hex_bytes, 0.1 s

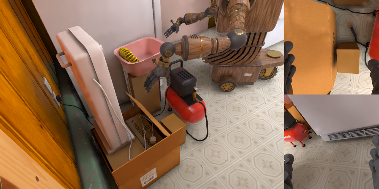R 214 799 1845, -53 24 -81, -72 39 58, 126, tips 0 -75 145, 23 74 147, 0 74 147, -23 74 147. L 11 646 798, -26 96 3, 89 23 41, 126, tips 0 73 145, 23 -71 147, 0 -71 147, -23 -71 147. Camera 1099, -8 66 75, 99 13 0

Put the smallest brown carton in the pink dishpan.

80080080080080080000080080080080080080080080080080080080075286D8D57D97BD7BB002800800800800800800800800800800800800
